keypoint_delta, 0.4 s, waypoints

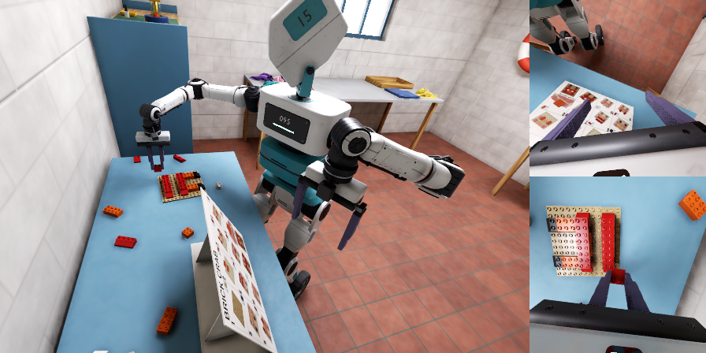R -409 691 967, -1 100 0, -95 -1 -30, 30. L 193 463 448, 0 100 0, 75 0 -66, 128. Base. Camera 1533, 7 58 81, 99 -12 0

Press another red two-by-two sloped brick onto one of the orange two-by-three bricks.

R557501484474499520531500479 L499500500501500500501500500 B500500500
